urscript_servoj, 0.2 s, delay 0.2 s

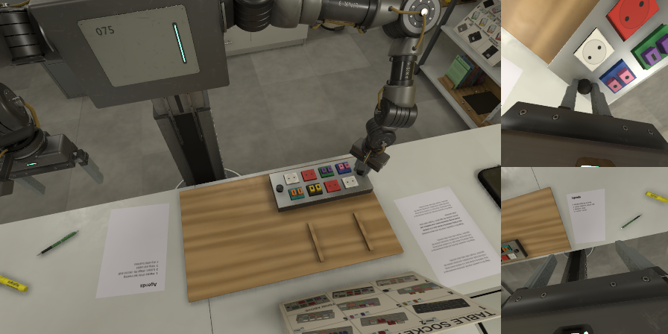R joints 123 33 -102 140 -72 22 -162, 367 -202 428, 0 0 -100, 0 -100 0, 110. L joints 65 80 -119 97 -38 -10 -135, 283 583 62, 0 0 -100, -86 -52 0, 25. Torso joints 849. Base. Camera 745 130 935, -54 7 -84, 20 98 -4
servoj([2.1492, 0.5696, -1.7823, 2.4453, -1.2613, 0.3918, -2.8274]) # right
rq_move(0) # right
servoj([1.1426, 1.3975, -2.0690, 1.6964, -0.6586, -0.1761, -2.3618]) # left
rq_move(198) # left
set_torso([0.849])
set_base([0.000, 0.000, 0.0000])

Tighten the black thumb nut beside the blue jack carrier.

servoj([2.1495, 0.5705, -1.7823, 2.4463, -1.2612, 0.3916, -2.8272]) # right
servoj([1.1443, 1.3999, -2.0684, 1.7023, -0.6612, -0.1794, -2.3696]) # left
rq_move(163) # left
set_base([0.000, 0.000, 0.0006])
